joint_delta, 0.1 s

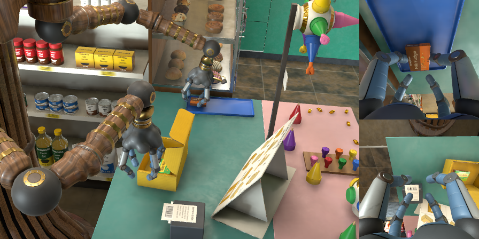R joints 28 78 -86 116 81 -98 27, 554 -3 218, 0 0 -100, 50 87 0, 59, tips 0 -40 179, 39 0 179, 0 39 179, -39 0 179. L joints 87 82 -109 76 87 -84 138, 459 766 37, -24 -5 -97, 81 -56 -17, 70, tips 0 48 178, 47 -4 177, 0 -41 176, -41 0 176. Torso joints 340. Base. Camera 1034 -962 1140, -29 78 -56, 93 37 3

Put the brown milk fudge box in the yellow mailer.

R501500500501500500500501t500501500i500500500m500500500r499500500 L519518506567491492516481t500492498i490506498m500504500r503500499 B500500500
